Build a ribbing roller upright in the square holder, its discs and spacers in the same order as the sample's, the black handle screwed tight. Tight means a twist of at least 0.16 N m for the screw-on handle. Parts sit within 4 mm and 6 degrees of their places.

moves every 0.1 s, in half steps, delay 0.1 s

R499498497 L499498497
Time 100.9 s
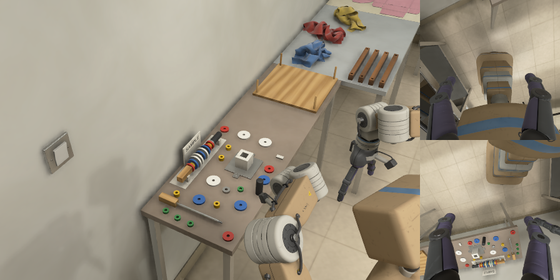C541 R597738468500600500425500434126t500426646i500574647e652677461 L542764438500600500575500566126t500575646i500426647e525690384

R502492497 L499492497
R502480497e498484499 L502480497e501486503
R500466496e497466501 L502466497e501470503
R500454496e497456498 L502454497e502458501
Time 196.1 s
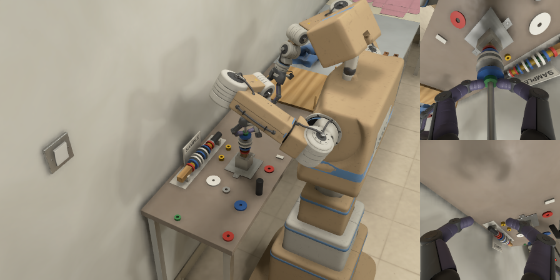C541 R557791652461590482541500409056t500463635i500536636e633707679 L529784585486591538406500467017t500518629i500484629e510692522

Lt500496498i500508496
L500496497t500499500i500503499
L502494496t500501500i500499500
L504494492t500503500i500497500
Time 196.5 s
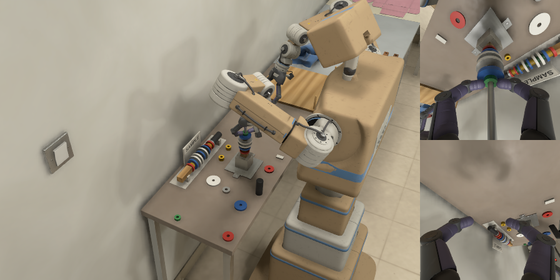C541 R557791652461590482542500409056t500463635i500536636e633707679 L529784585486591538406500467018t500519630i500484629e510692522

L511494470t500505500i500495500
L515494446t500515502i500482503e494486477
L502504431495504497500t500517507i500481508e485490460
L480520429486510496500t500512506e469512447
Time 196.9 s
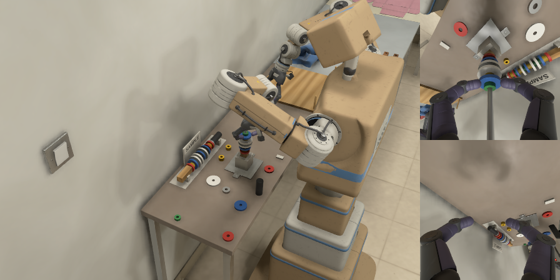C541 R557791652461590482542500409056t500463635i500536636e633707679 L531784577487591538406500467039t500529631i500474632e509690519

L444542445476518494500e462536448
L415560464471524493500i500498502e468546464
L403566477468528493500e481544493
L402568480468528496500e493542519
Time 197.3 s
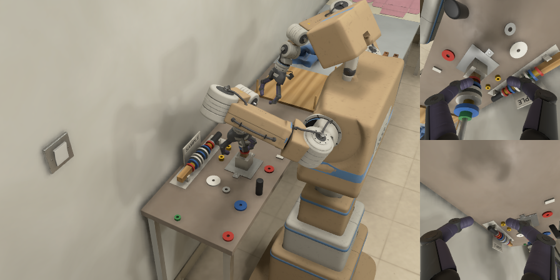C541 R557791652461590482541500409056t500463635i500536636e633708679 L517794567496597523402500481058t500537636i500463638e503696509

L408570480469526497500
L418570483473522499500t500501501e503560544
L447558487483514501500e503556534
L478544492493506504500e501548520
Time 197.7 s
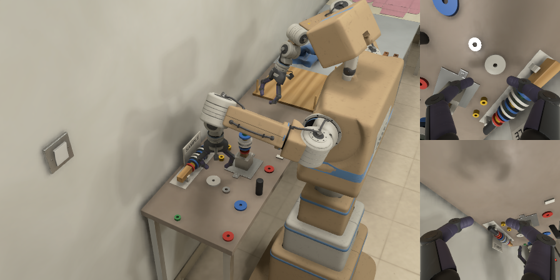C541 R557791652461590482541500409056t500463635i500536636e633707679 L499810563501600502400501498059t500538637i500463638e502706515

L493528495498504504500e499536508
L497518497
L499508498
L500504497
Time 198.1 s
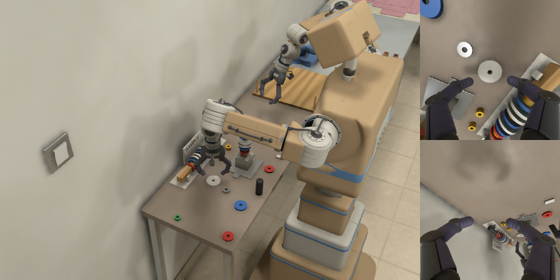C541 R557791652461590482542500409056t500463635i500536636e634708679 L497816563500600500400500501059t500538637i500463638e502714517

hold
hold
hold
L502518499
L504536499
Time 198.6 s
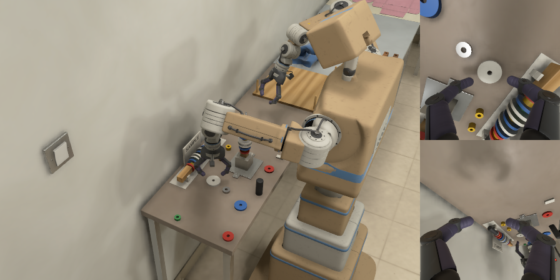C541 R557791652461590482542500409056t500463635i500536636e633708679 L497816563500600500400500501059t500538637i500463638e502714517

L504544499
L502536499500500500500
L500520497
hold
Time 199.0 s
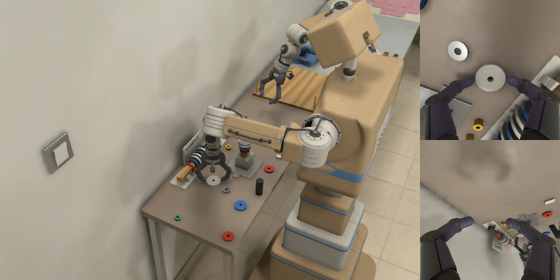C541 R557791652461590482542500409056t500463635i500536636e633708679 L497825563500600500400500501059t500538637i500463638e503721520

hold
hold
L502508496t500491495i500512493
L502512496t500488493
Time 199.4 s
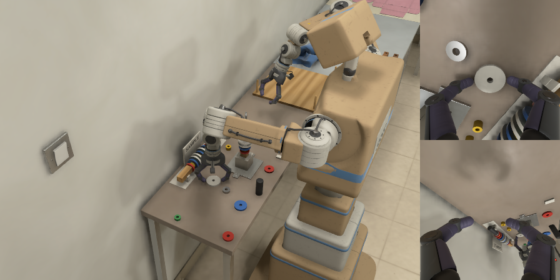C541 R557791652461590482542500409056t500463635i500536636e633708679 L497825563500600500400500501058t500538637i500463638e503721520

L503512495t500491496i500500501
L505508496t500501502i500500502
Lt500501503i500502502
L505508496
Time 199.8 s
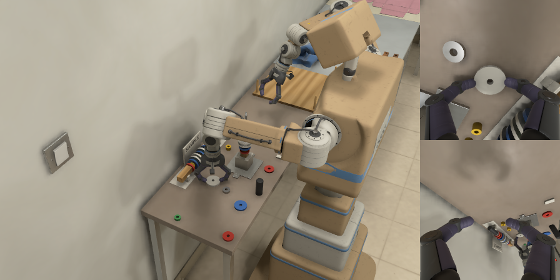C541 R557791652461590482542500409056t500463635i500536636e633708679 L497826563500600500400500501048t500533633i500469634e503722520

Lt500497500i500503499
L505508496t500496498i500503498
L505500496
L505486496
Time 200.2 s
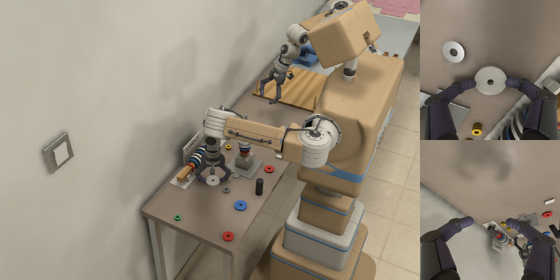C541 R557792652461590482542500409056t500463635i500536636e633708679 L497826563500600500400500501048t500533632i500469632e503722520

L503458497i500504499
L506430501500498500500
L515406506500496500500
L523390512500494500500
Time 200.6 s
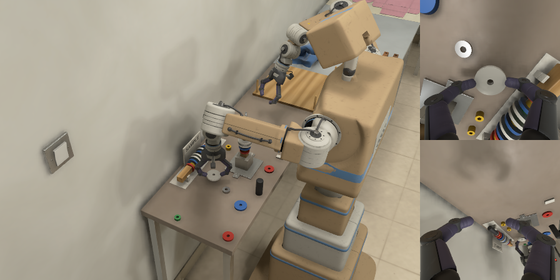C541 R557791652461590482542500409056t500463635i500536636e633708679 L498816563500600500400500500048t500533632i500469632e502717518

L530380517499492498500
L534376522499492498500e522422508
L535376520499492498500e528420508
L535374520499492498500
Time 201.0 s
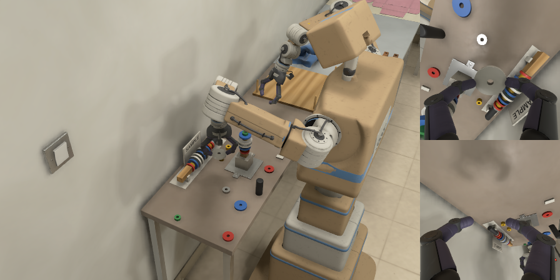C541 R557791652461590482542500409056t500463635i500536636e633708679 L504791567499600501400499495048t500533632i500469632e504701517

L535376520499492498500e544420513
L536374522499490498500e556414514
L536376522499490498500e566416513
L540382524500492500500e569428518
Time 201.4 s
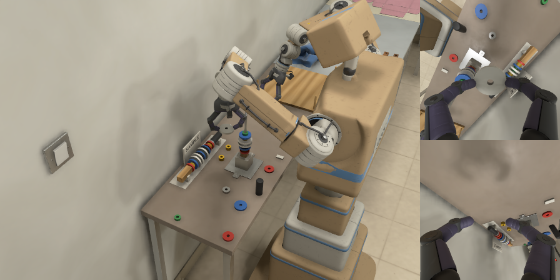C541 R557791652461590482542500409056t500463635i500536636e633707679 L511765572500600500401500488048t500533632i500469632e513683518

L558418535500494500500e570450531
L571462545499494498500e558478545
L560496538e536500543
L540512526e516512531
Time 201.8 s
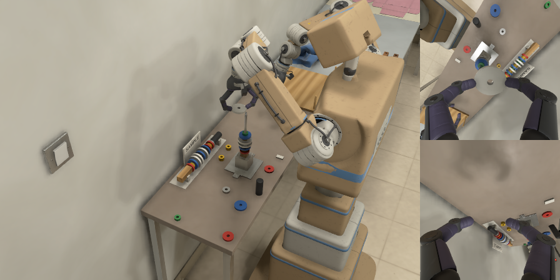C541 R557791652461590482542500409056t500463635i500536636e633707679 L524751581499600500401499483048t500533632i500469632e527672523

L524516514e508512519
L516510507e505510512
L513504503
L508500501
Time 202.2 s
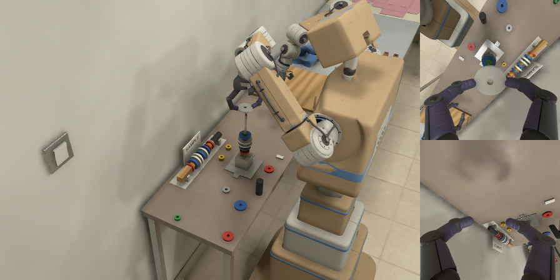C541 R557791652461590482542500409056t500463635i500536636e633707679 L528754584500600500401500483048t500533632i500469632e529673528

hold
hold
hold
L502514496t500496499i500506498
L503530495
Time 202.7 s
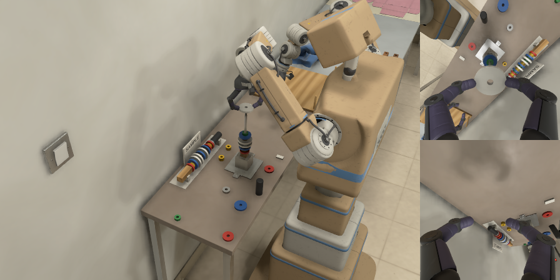C541 R557791652461590482542500409056t500463635i500536636e633707679 L529754584500600500401500483048t500533632i500469632e529674529

L503538495
L502538496503500500500
L500536497513500503500
L501534494524500504500
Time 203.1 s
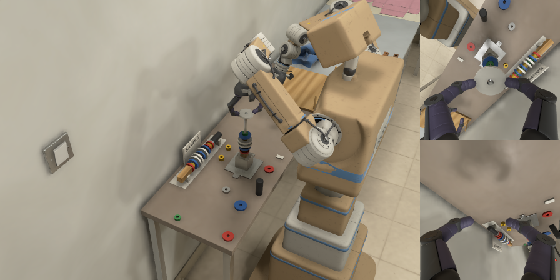C541 R557791652461590482542500409056t500463635i500536636e633707679 L529762584500600500401500483047t500533632i500469632e526678529

L501532494534500506500
L501532494539500506500
L502534496540500508500
L503536495538500505500
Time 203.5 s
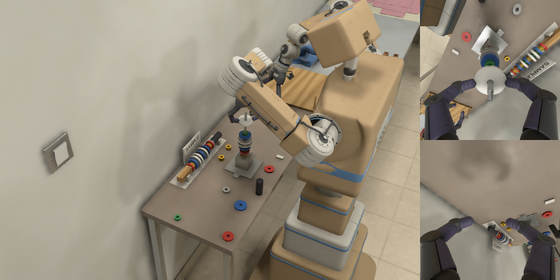C541 R557791652461590482542500409056t500463635i500536636e633707679 L529770585496597522401500483047t500533632i500469632e515682520

L503546495525500502500
L502554496511500501500e483538504
L500538497504500502500t500496498i500507497e493524511
Lt500495497
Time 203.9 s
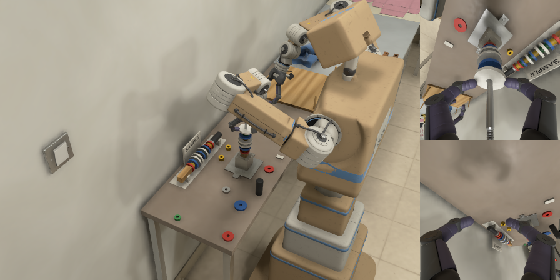C541 R557791652461590482542500409056t500463635i500536636e633708679 L529780585494592540401500483045t500532632i500470632e508690516

Li500506498
hold
L500500497
R498498494500502500500t500503498i500495495 Lt500497499i500505498
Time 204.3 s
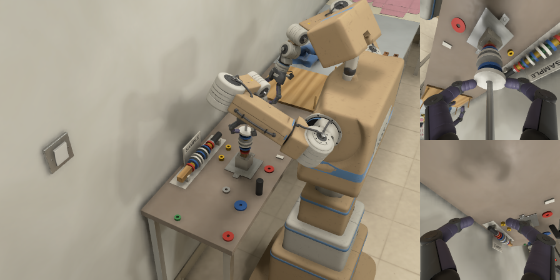C541 R557791652461590482542500409056t500463635i500536636e633707679 L529781585493591541401500483045t500531630i500470631e508691517

R479506478500508500500t500513495i500488495 Lt500499500i500502500
R456516456500518500500 L500498497t500501502i500499500
R435526434500526500500t500499500i500500501 L499496496t500503505i500497502
R421532420500532500500t500494499i500497499 L501496492t500503506i500496504
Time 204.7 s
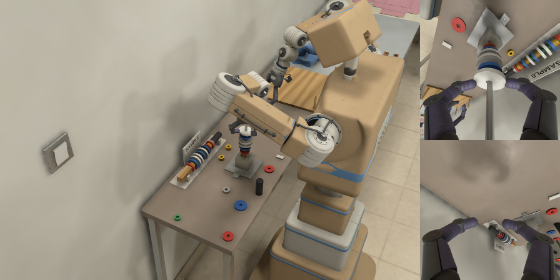C541 R552793648460591485536500407036t500473631i500527632e626708678 L529781585493591540401500483046t500532631i500469631e508691517

R414534415501536502500t500498501e363514445 L506494469
R413534414501536502500t500499501i500492496 L509492445i500498502
R414532413501536502500t500501499i500498499 L510498424497504500500t500500498i500498502
R414534413501536502500t500502498 L506508414492510499500
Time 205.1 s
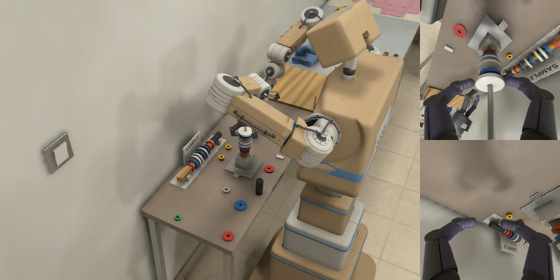C541 R534801632458591495512500401037t500470632i500523630e599711667 L530781579493591541401500483053t500535636i500465634e507690513

R417538419501534502500 L495530410485518497500t500501499
R422544425500532500500t500505499e416546390 L486550408477526498500t500502501
R451542450500522500500t500503499i500497499e448538419 L480562407473532499500
R479536478501510502500t500505498i500493497 L479564409472534500500
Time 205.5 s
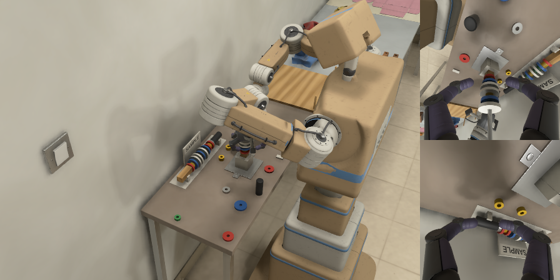C541 R517810614459591505487500401034t500472630i500523630e577719646 L529787560498595532400500496055t500536635i500464636e501693501

R495526497501504504500t500501500i500499500 L481566412471534503500e486532480
R500518500t500501501i500503502 L482566413471534506500
R501510502i500505502 L482568416474532506500e487550490
R502504499500500500500 L483568426477528506500e485564492
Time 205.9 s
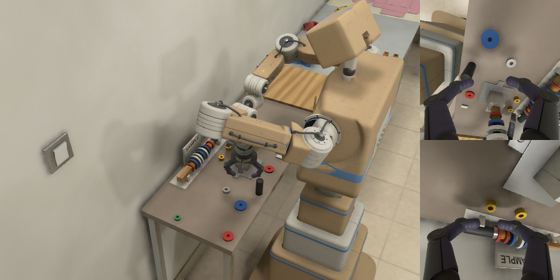C541 R513817611458591508482500402028t500475630i500520630e574724640 L524802540502599512402500521056t500536636i500464636e498701496

R502500499 L490558454485518504500
L499540480493508504500
L503526495
L502514499e497524497
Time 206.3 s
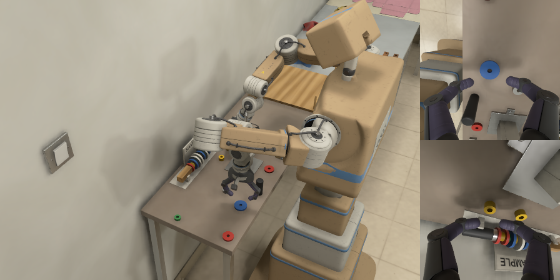C541 R513818611458591508482500402031t500476630i500524631e574725640 L522815529501600500406501534056t500536636i500464636e496712495

L502508499e496522493
L502504499e501518492
Le499510496
hold
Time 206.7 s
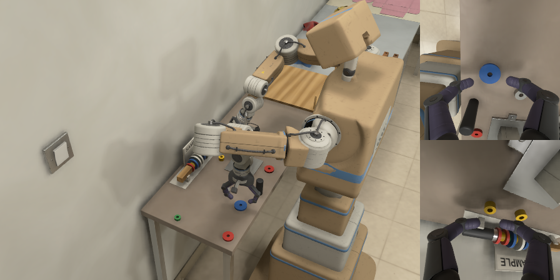C541 R513818611458591508482500402031t500476630i500524631e574725640 L521818529500600500406500535056t500536636i500464636e495716494

hold
hold
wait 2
R505498503 L504496505
hold
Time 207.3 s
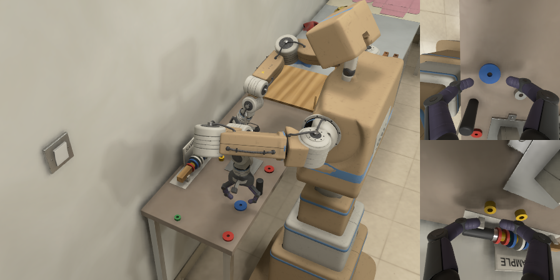C541 R513818611458591508482500402031t500476630i500524631e574725640 L521818529500600500406500534056t500536636i500464636e495717494

hold
hold
R503514500 L503498500
R503530500
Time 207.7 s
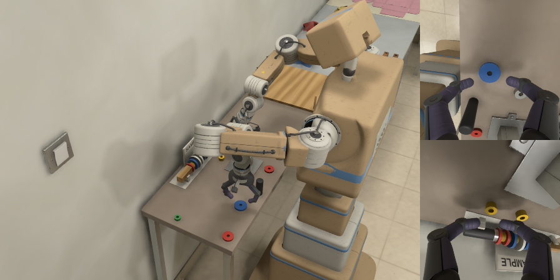C541 R513818612458591508482500402031t500476630i500524631e574725640 L522817529500600500406500534056t500536636i500464636e495716495

R503536500
R503532500
R503516500
hold
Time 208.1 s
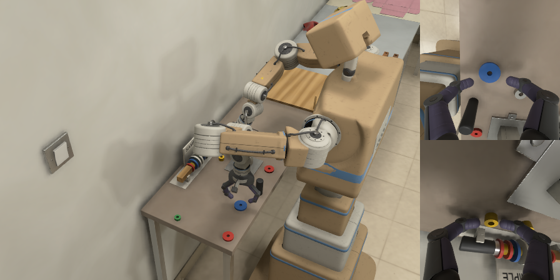C541 R513826612459591508482500402031t500476630i500524631e574730639 L522818530500600500406500534056t500536636i500464636e495717495

hold
R507498499t500507500i500495500
R510498499
Ri500495500
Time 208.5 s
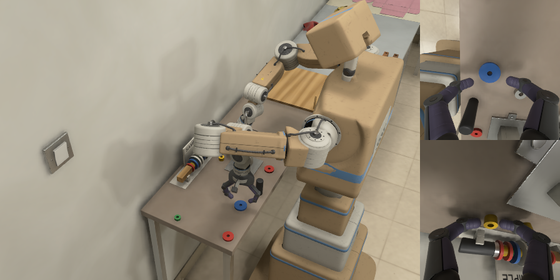C541 R514826611458591508482500402026t500479630i500522631e574731639 L522818529500600500406500534056t500536636i500464636e495717495

Ri500495500
Rt500501500i500495500
Rt500499498i500497498
Rt500502497i500494496
R503496500t500504497i500491495
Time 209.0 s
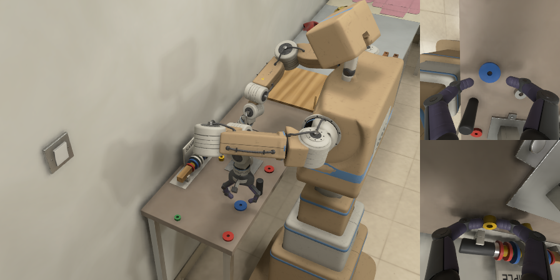C541 R514826611458591508482500402019t500481630i500517630e575731639 L522818529500600500406500534056t500536636i500464636e495717495

R503492500i500493496
R503482500t500506498i500492497
R504458502i500492497
R509430505500496500500t500506498e503448516
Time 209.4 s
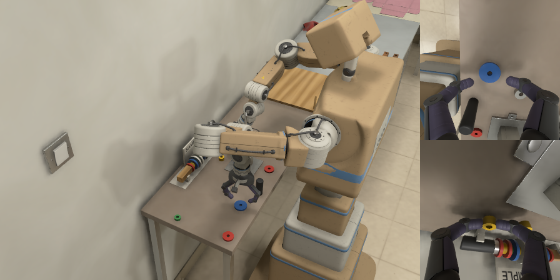C541 R514823611458591508482500402017t500482629i500516629e575730640 L522818529500600500406500534056t500536636i500464636e495717495

R518404516500490500500t500506498i500491497
R527386527500484500500
R536378530499478498500
R537374529500474497500
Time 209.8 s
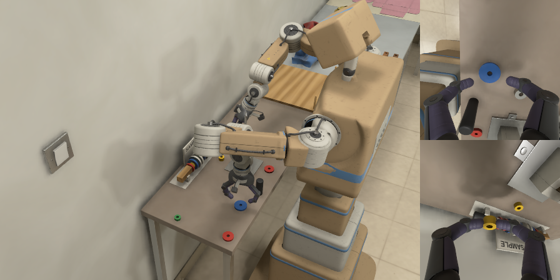C541 R518803615457590504491500400017t500482630i500516630e578716647 L522818529500600500406500534056t500536636i500464636e495716495

R530370511502472499500e548412533
R521366491500472500500e541412512
R509372464499472498500e525420490
R500376443500472497500
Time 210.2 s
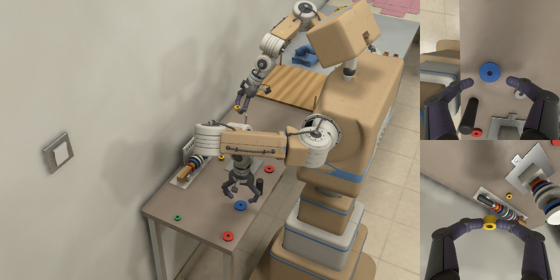C541 R524776616457590496510500401017t500482630i500516630e589698655 L522818530500600500406500534056t500536636i500464636e495717495

R494380430500472497500
R494390421499476498500
R508430410500480500500
R522470404500486500500i500490495
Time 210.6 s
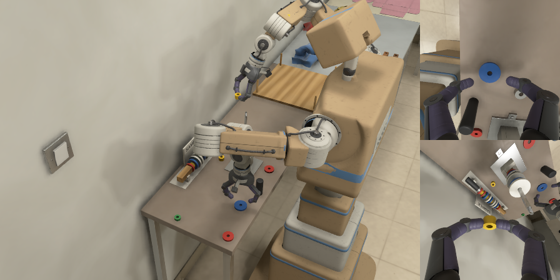C541 R522752601459590488528500404017t500482630i500516630e590683648 L522818530500600500406500534056t500536636i500464636e495716495

R527502423500492500500
R523514452
R517514473
R512510483
